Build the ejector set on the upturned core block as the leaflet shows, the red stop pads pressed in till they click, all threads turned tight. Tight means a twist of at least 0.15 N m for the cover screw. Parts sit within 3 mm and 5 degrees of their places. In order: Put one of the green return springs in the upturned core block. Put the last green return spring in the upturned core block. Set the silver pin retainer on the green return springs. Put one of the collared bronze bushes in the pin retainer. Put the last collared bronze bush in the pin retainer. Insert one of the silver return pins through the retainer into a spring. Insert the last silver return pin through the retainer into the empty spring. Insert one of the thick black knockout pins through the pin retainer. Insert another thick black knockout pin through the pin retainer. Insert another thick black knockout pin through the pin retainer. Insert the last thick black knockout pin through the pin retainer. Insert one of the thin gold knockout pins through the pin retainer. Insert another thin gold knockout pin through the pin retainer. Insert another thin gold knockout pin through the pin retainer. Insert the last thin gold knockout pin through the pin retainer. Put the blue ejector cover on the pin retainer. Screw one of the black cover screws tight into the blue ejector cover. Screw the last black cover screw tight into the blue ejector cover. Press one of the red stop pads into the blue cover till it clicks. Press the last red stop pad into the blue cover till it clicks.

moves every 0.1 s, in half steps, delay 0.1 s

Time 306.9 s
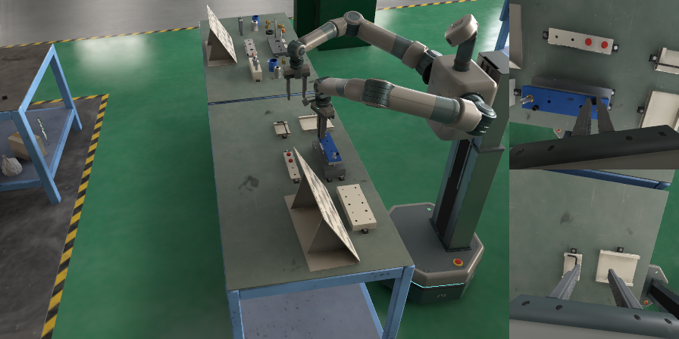C539 R538798764500600500599500513067e611720807 L562810693500600499466500594012e604713624

L503498497502646499500
L503496497500646500500e491536489
L503496497500646500500
L503496497500646500500
L502496496502646499500
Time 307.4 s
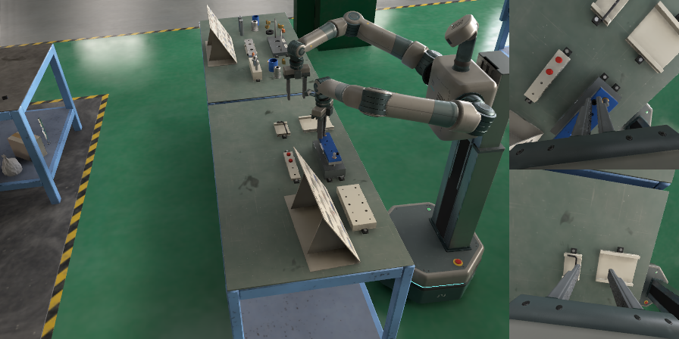C539 R538798764500600500599500513067e611720807 L562810693500600500562500579012e602720621

L502496496502646499500e493530492
L502496496500646500500
L502496496500646500500
L502496496500646500500
L502496496500646500500
